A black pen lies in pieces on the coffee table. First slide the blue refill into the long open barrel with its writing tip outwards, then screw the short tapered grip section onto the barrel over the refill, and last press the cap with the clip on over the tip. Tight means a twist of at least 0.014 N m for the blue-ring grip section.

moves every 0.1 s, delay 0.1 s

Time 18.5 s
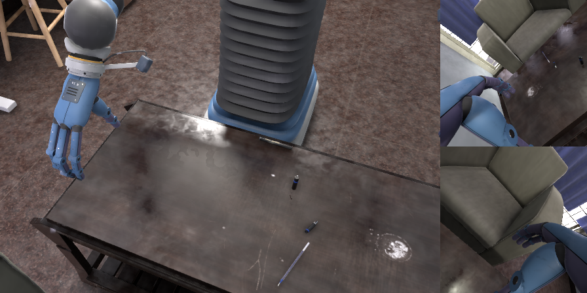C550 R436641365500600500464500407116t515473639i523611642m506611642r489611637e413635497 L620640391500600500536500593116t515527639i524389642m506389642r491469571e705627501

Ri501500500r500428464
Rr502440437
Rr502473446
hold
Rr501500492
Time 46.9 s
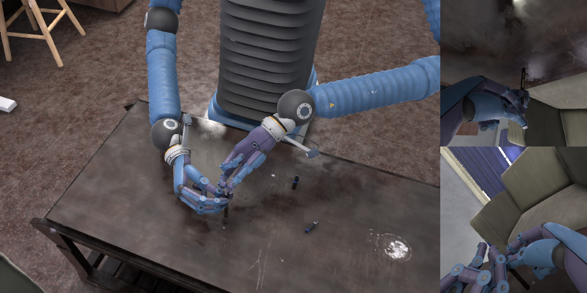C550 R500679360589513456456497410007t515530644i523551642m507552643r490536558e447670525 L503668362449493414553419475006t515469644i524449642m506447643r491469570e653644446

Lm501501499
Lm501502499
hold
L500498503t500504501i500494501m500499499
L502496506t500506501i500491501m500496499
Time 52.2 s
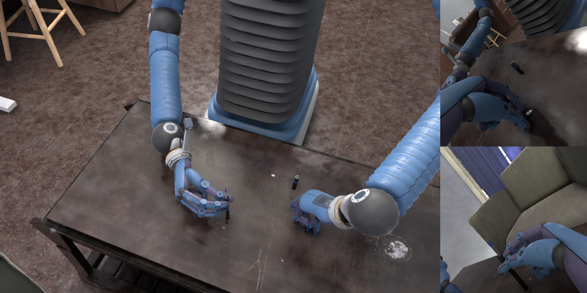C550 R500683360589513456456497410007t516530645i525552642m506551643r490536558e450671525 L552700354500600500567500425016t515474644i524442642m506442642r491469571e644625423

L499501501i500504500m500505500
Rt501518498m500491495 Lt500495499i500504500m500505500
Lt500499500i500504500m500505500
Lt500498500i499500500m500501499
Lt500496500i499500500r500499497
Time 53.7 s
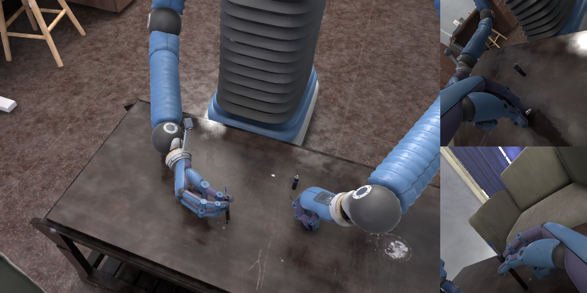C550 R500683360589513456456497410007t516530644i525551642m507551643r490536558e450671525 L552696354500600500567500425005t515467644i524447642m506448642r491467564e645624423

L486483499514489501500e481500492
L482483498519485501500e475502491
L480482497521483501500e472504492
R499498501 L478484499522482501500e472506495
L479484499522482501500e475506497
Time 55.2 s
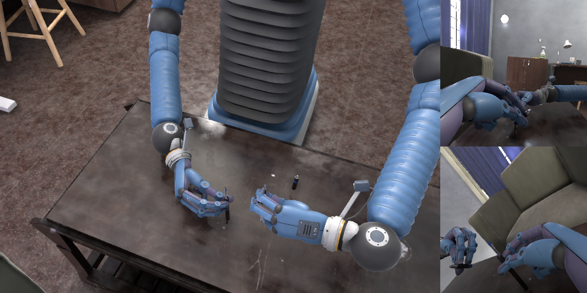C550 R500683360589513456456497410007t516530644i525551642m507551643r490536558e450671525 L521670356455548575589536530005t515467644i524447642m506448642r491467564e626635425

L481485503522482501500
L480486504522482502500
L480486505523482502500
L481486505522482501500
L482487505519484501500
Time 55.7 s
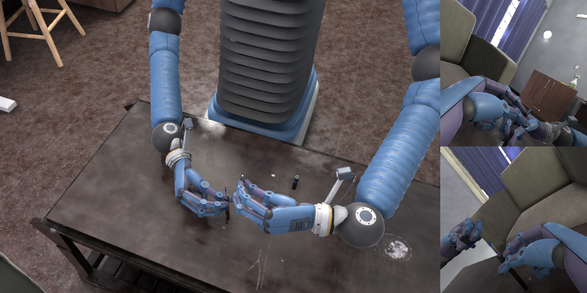C550 R500683360589513456456497410007t516530644i525551642m507551643r490536558e450671525 L510662357431516570572517567005t515467644i524447642m506448642r491467564e632643434

R499499501 L486491504515488501500e508508512
R499501501501500501500 L491499503510492501500t502496500e503505507
R499503501502500502500e489495496 L496504502
R499503501502500502500 L498507502501498500500
R499503501502500502500t503519499 L499505501
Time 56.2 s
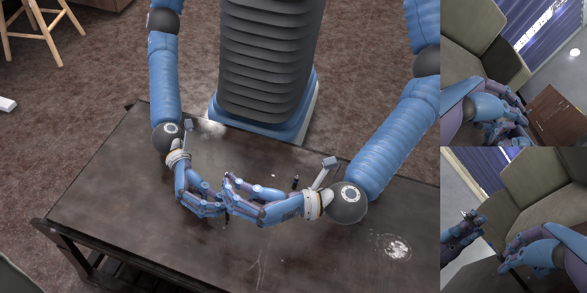C550 R500684360589515457456498410007t516530644i525551642m507551643r490536558e448670525 L503659357418500558558500582005t516468644i524447642m506448642r491467564e636647440

L500502501
L500499501
hold
Rt500518498 Lt499496499
hold
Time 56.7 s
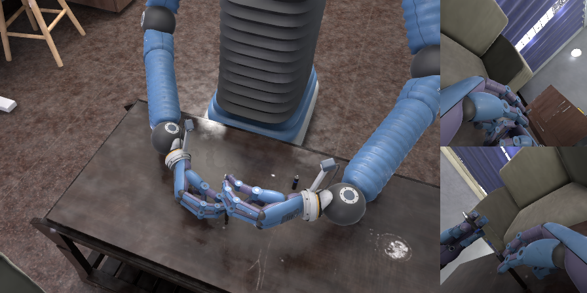C550 R500685360588517457456498410006t518530645i525552642m507551642r490536558e445669524 L503661357418500557557500582005t516468644i524447642m506448642r491467564e635648441

L499500501500500502500
L499503500500500503500
L499505501500500504500
L499503500500500504500
L499504501
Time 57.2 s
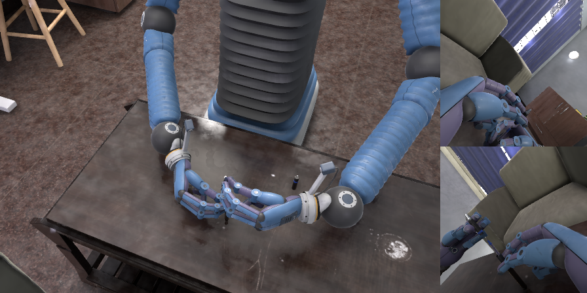C550 R500685360588517457456498410007t517530644i525552642m507551642r490536558e445669524 L503662357418497557557502582004t515466644i524447642m506447642r491467564e633650443

L499504500
L500506501
Rt499518498 L500507501
L500506501
L500503501
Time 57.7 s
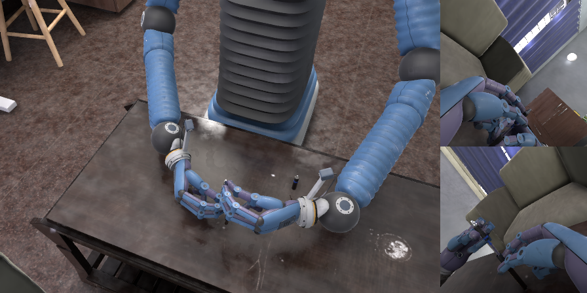C550 R500685360588517457456498410007t517530644i525552642m507551642r490536558e445669524 L503666357418495557557503582004t515466644i524447642m506447642r491467564e630652444

L500501501
hold
hold
L499498501
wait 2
L500499501
L500500501
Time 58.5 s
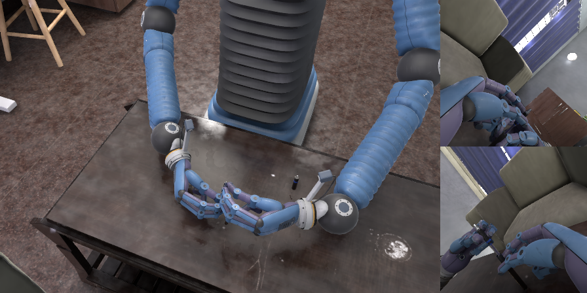C550 R500685360588517457456498410007t517530644i525552642m507551642r490536558e445669524 L503668357418495557557503582004t515466644i524447642m506447642r491467564e629653444

hold
hold
hold
L500500501500500499500
L501503501501500498500
L501506501
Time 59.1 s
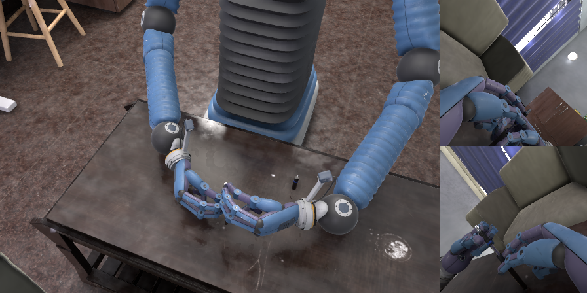C550 R500685360588517457456498410007t517530644i525552642m507551642r490536558e445669524 L503669357418496557557502582004t515466644i524447642m506447642r491467564e629653444

L501508501500500499500
L500509501
L500508501
L500506501
L500504501
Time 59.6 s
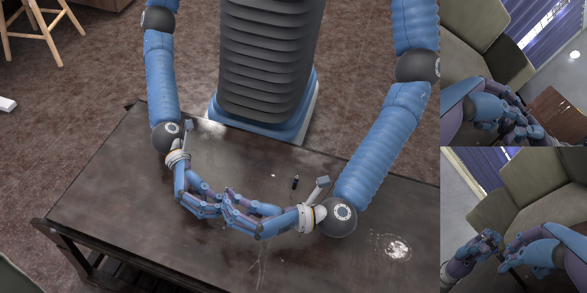C550 R500685360588517457456498410007t517530644i525552642m507551642r490536558e445669524 L503674358418496557557501582004t515466644i524447642m506447642r491467564e628653445

hold
L499500501t501497500i499503499m500504499
hold
Rt499518498m499492496
L500499501
Lt499496500i501500500
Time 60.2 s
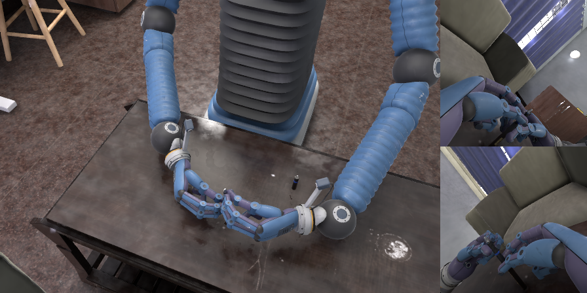C550 R500685360588517457456498410006t516530644i525552642m507551642r490536558e445669524 L503675357418496557557501582002t516466644i523449641m506449642r491467564e627654445

hold
Lt500498500i499500500m500501499
R501501501 Lt501500500i499500500m500501500
L499496505499500497500t500501500m500499500e508495496
L499491511499500491500t500501500i500499500e523488493
L499489514499500490500t500502500i500499500m500499500
L498492513499500494500i500498500
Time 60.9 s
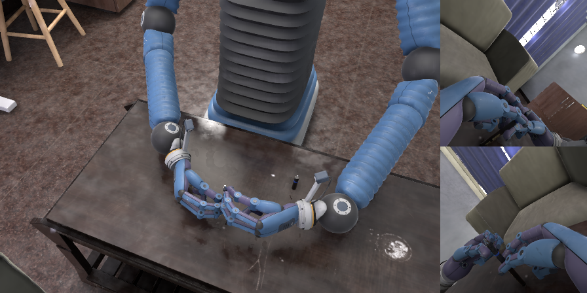C550 R500685360589517457456498410006t515530644i525551642m507552643r490536558e445669525 L503674360418503557557498582005t516467644i523448642m507445643r491467564e632652444

Rt502518499i498493497m499490495 L497496511t500506500i500495500m500497499
Rt502512499i498493499m499492498r500500499 L497498508t499509500i500491500m500493499r500501503
Rt502513498i498492498m499491497 L498497508i501493501m500494500r500501505
Rt502514498m499491497 L499498508t499506500i501497501r500501505
Rt502515498i498492497m500491496 L499498505
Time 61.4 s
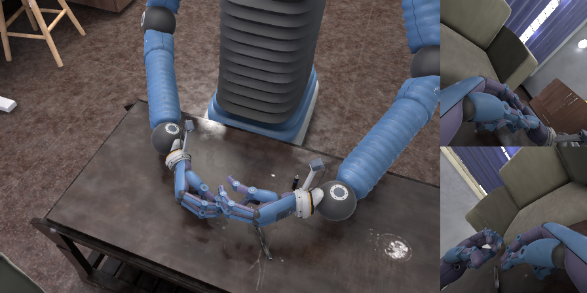C550 R500686360589518457456499410000t514538643i523545641m506546641r490536557e445669524 L502673365418506557557496582019t516474644i524439642m507440642r491468568e637650445

Rt502516498i498492497 Li500501500r500500502
Lr500500501
Rt502515498i498493497m499492496r500501500
Rt502505499i499497499m499496499r500502498
Rt501501499i500499500m499498500r501500500
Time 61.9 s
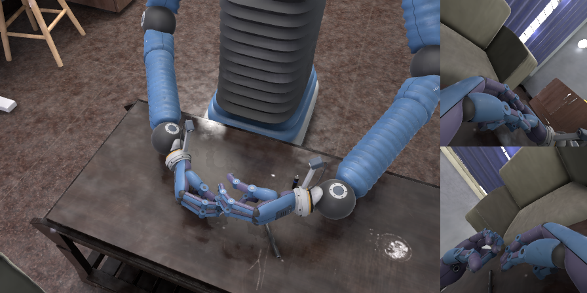C550 R500686360589518457456499410000t514538643i524545642m506545642r490536557e445669524 L502673365418506557557496582021t515476644i524440642m507440643r491468570e638651445

Rm499499500r501498503
Rr500497505
Rr500498505
Rr500499504
hold
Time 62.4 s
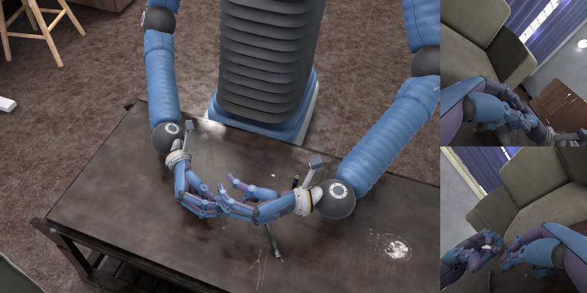C550 R500686360589518457456499410000t515537643i524545642m505546642r491534562e445669524 L502673365418506557557496582021t515476644i524440642m507440643r491468570e638651445

Rr500499502
Rm501498499
hold
hold
hold
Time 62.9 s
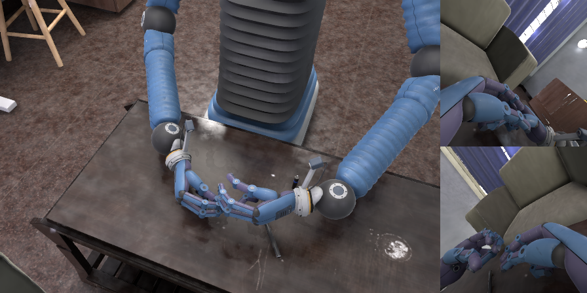C550 R500686360589518457456499410000t515537643i524545642m506545642r491533564e445669524 L502673365418506557557496582021t515476644i524440642m507440643r491468570e638651445

Rr500500501
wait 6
Ri500499499
Rt501501499m499499499
hold
Rt501501500i499498500
hold
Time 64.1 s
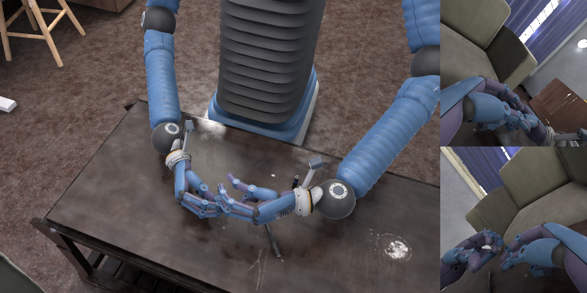C550 R500686360589518457456499410000t515538643i525546642m505546642r491533565e445669524 L502673365418506557557496582021t515476644i524440642m507440643r491468570e638651445

Rt501501499m500498499
Rr500500499 L500498501t499499500i500502500m500502500
R497497502t501499500i500502500m501501500r500500501 L503498499t500496500i500502499m500502499r500500499
R493496504t500491501i500508500m501508501r500499504 L506498496t500499500i500501500m500502500r500500501
R488495507t500487500i501513500m501512500r500499505 L510497493499500499500m500501500r500500501
R484493509500500499500t500489500i500510500r500499504 L513497491497501498500
R481489511499500497500t500493500 L513499492493503495500
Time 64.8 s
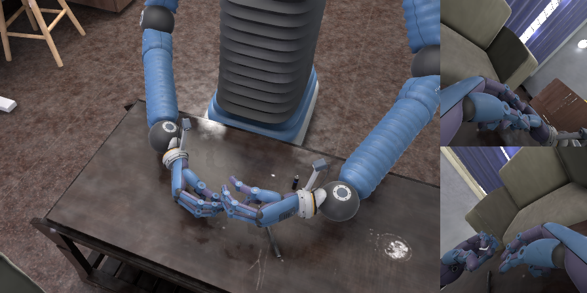C550 R497685361588518457456499410008t516531644i525554643m506553642r491532569e443669526 L504673364418507557557496582018t515474644i524442642m507442642r491468571e638650445

R481486511499500496500i499501500m500502500 L511501494488506492500i500501500
R484487510499500497500t499497500 L509502494482509488500
R489490507499500497500 L509502494478510486500e505475476
R495494504 L510503494476511484500
L510504495476511484500
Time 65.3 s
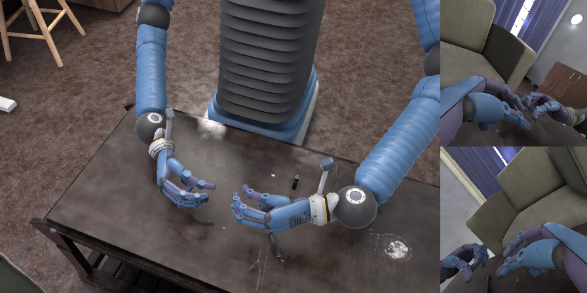C550 R489680366589513457456500410019t515525644i524559643m507559642r491531570e440669531 L511676360428534561566506575018t515475644i524442642m507442642r491468571e642642437

L509504495476511484500
L509504496476511484500
L509503496476511484500
L509504497476511484500
L509505498476511484500e506479486
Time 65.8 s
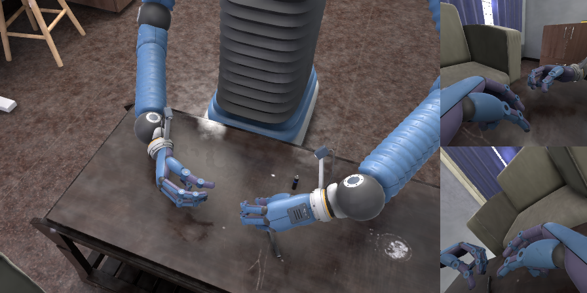C550 R489680366589512457456500410019t515525644i524559643m507559642r491531570e440669532 L517682356456575549582512556017t515475644i524442642m507442642r491468571e646629428

L509506499476511484500
L509506498476511484500
R499497501 L508506499477511485500
L507506499480509487500
L505507500484507489500
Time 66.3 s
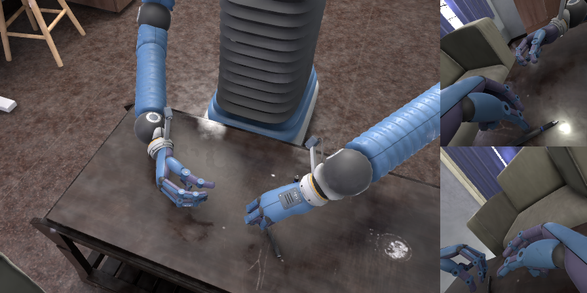C550 R489680366589512457456500410019t515525644i524559643m507559642r491531570e440670532 L524687353488598516594506533017t515475644i524442642m507442642r491468571e650620422

L503511500490505493500
L502513501495503496500
L501512501
L499509501
L499504501
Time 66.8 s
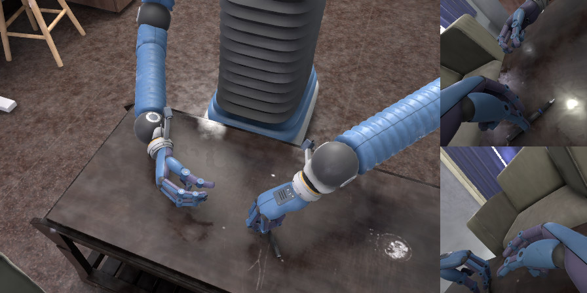C550 R488680366589512457456500410019t515525644i524559643m507559642r491531570e440670532 L527694352500600500597500525017t515475644i524442642m507442642r491468571e650619422

hold
hold
L500505501
L500511501
L500511501
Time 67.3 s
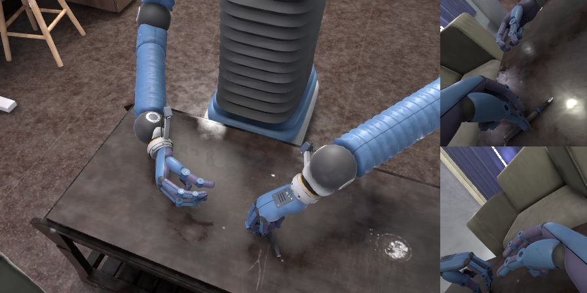C550 R488680366589512457456500410019t515525644i524559643m507559642r491531570e440669532 L526696352500600500597500525017t515475644i524442642m507442642r491468571e649620422

L500506500499499500500
L500502501
Le498499498
hold
hold
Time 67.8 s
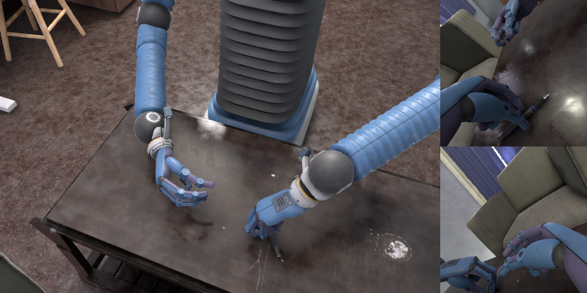C550 R488680366589512457456500410019t515525644i524559643m507559642r491531570e440670532 L526700352500600500597500526017t515475644i524442642m507442642r491468571e648622423

hold
L500500500t500497500i500504500m500504500
L500502500t500495500i500505500m500505500
Li500505500m500505500
Lt500495500i500505500m500506500
Lt500495500i500505500m500506500
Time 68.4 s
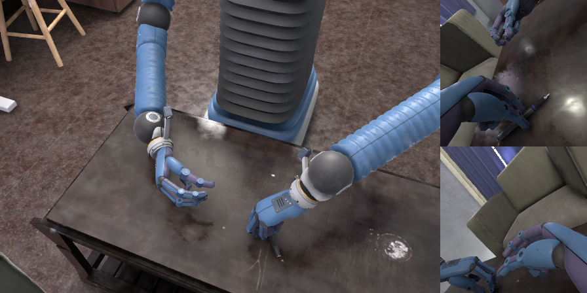C550 R488680366589512457456500410019t515525644i524559643m507559642r491531570e440670532 L526700352500600500597500526011t515473644i524447642m507447642r491468571e648621423

Lt500500499i500503500m500503500
Lt500496500i499501499m500501498r500500498
Lr500500496
hold
L500500501r500500496
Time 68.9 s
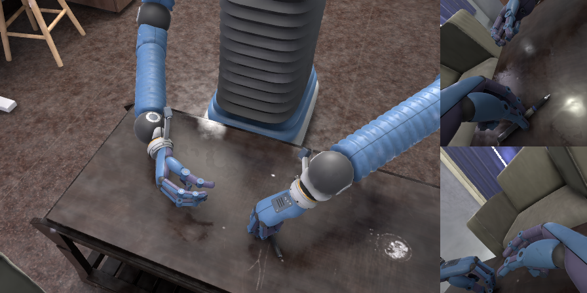C550 R488680366589512457456500410019t515525644i524559643m507559642r491531570e440670532 L526700352500600500597500526008t515472644i524449642m507449642r491468569e648621423

L500498501r500499497
L500495501
L500492501
L499489501
L500488501
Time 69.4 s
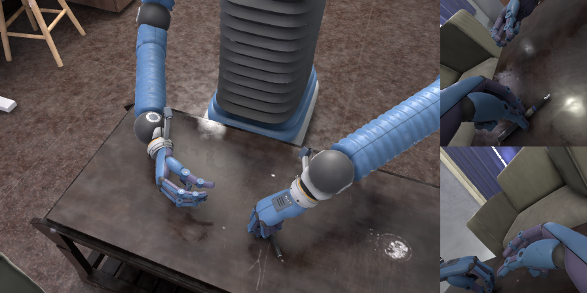C550 R488680366589512457456500410019t515525644i524559643m507559642r491531570e440670532 L527699352500600500597500526007t515472644i524449642m507449642r491467564e649621423

L500490501
hold
hold
hold
L500494501
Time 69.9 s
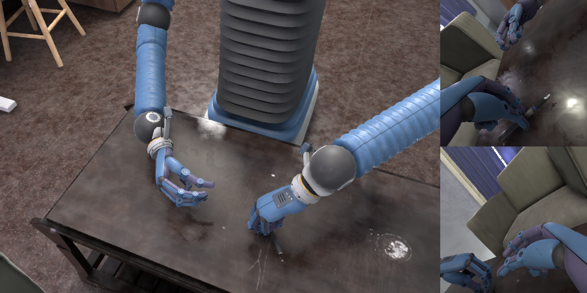C550 R488680366589512457456500410019t515525644i524559643m507559642r491531570e440670532 L526696352500600500597500526007t515472644i524449642m507449642r491467564e649620422

L500489501
L499482500
L498479501502500501500
L497481500505498503500
L496485500508497506500
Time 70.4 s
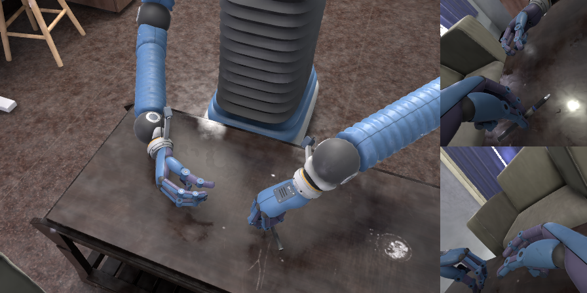C550 R488680366589512457456500410019t515525644i524559643m507559642r491531570e440670532 L526689352499600502596500526007t515472644i524449642m507449642r491467564e650618421

L494489500512495508500
L493491500515494510500
L492492501516493511500
L493493501517493512500
L493493501517493512500
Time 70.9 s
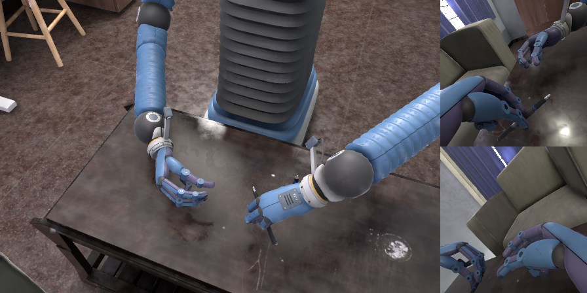C550 R488680366589512457456500410019t515525644i524559643m507559642r491531570e440670532 L522685353481595524592509537007t515472644i524449642m507449642r491467564e649621422

L492492501517493512500e490513505
L492493501516492512500
L492493500516492511500
L492494501517493511500
L491494502517493512500
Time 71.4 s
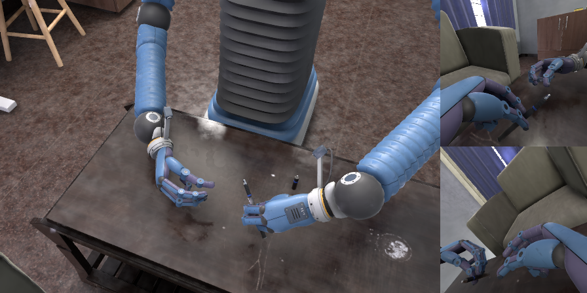C550 R488680366589512457456500410019t515525644i524559643m507559642r491531570e440669532 L517681354458577547584514553007t515472644i524449642m507449642r491467564e645627426

L492494502517493512500
L492494503516493512500
L492494503516493512500
L492495503517493511500e488517510
L491495503517493511500e488516510
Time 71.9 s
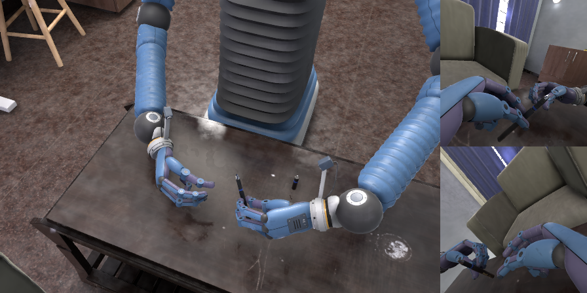C550 R488680366589512457456500410019t515525644i524559643m507559642r491531570e440669532 L511677356437549560573513567007t515472644i524449642m507449642r491467564e640637431

R500498500 L491495503517493512500e487518512
R502499499 L491495504517493512500e486520515
R505500499 L491495504516493511500e487519516
R509501497 L491495504515493511500e487518516
R511502495 L492496504514494510500
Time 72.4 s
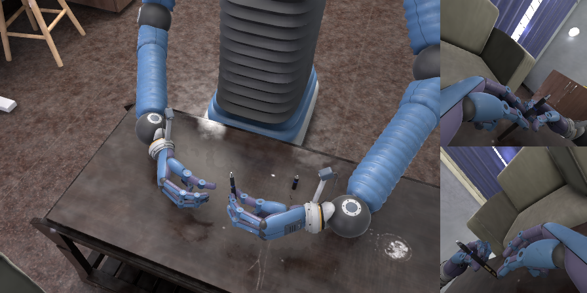C550 R490680365589512457456500410019t515525644i524559643m507559642r491531570e441670531 L506673357422516561562505578007t515472644i524449642m507449642r491467564e635645438

R510502496 L494497504511495507500
R507501498 L496496502507497505500
R503500499
R501499500
hold
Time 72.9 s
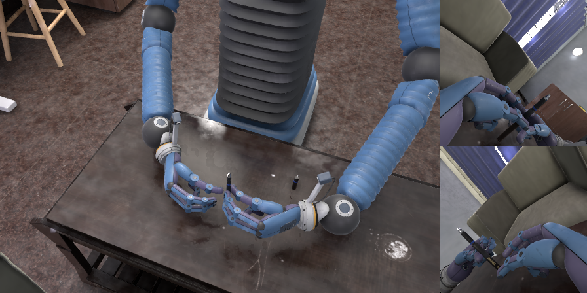C550 R494682363589512457456500410019t515525644i524559643m507559642r491531570e444670529 L504672358418500557557500582007t515472644i524449642m507449642r491467564e632651443

hold
R507497498
R514497494500500501500
R516498493
R513500494
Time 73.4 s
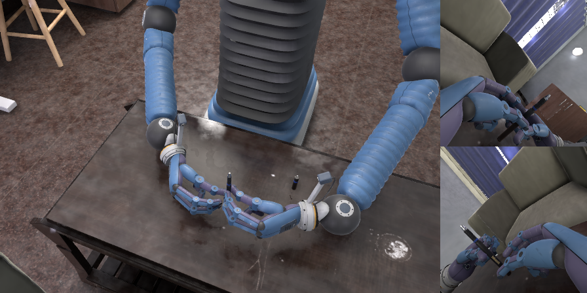C550 R498681362589513457456500410019t515525644i524559643m507559642r491531570e445670527 L504672358418500557557500582007t515472644i524449642m507449642r491467564e632651443

R510500496
R507499498e501498494
R503498499e499498496
Re501499497
L499498501
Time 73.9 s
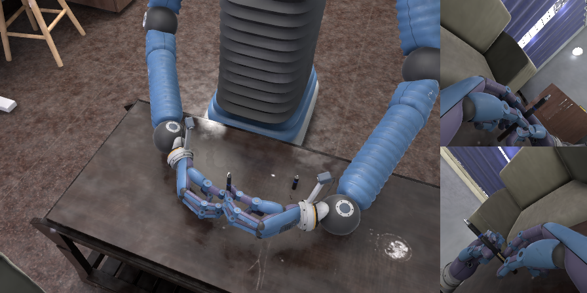C550 R501682360589513457456500410019t515525644i524559643m507559642r491531570e447669525 L504672358418500557557500582007t515472644i524449642m507449642r491467564e632651443

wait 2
Rt500504500i500495500m500497500 L500498501
Rt500505500i500494500m500495500
Ri500494499m500495500
Rt500504499i500494499m500495500
Rt500499500i499499500m500499500
